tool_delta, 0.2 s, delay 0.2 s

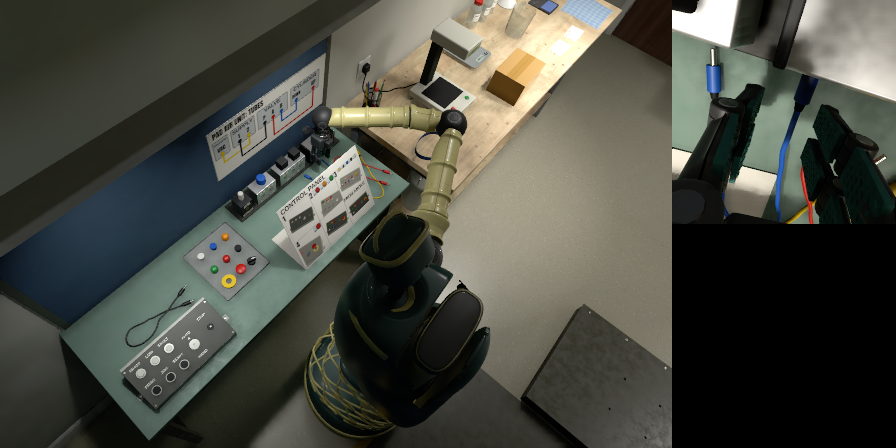R 53 1519 1179, 1 100 -1, 66 1 76, 43. Base. Camera 1603, 7 87 49, 100 -8 0

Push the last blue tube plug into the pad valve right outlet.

R492444493499491482500 B500500500
